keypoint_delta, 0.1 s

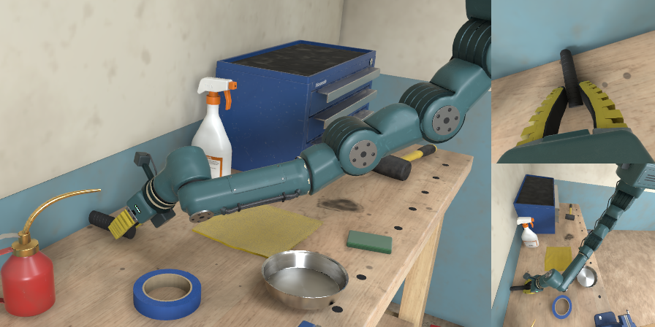R -215 547 1018, -58 72 37, 53 0 85, 20. Base. Camera 1386, 2 36 93, 100 -6 0

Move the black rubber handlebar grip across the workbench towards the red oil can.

R522488489502500499493500490 B500500500
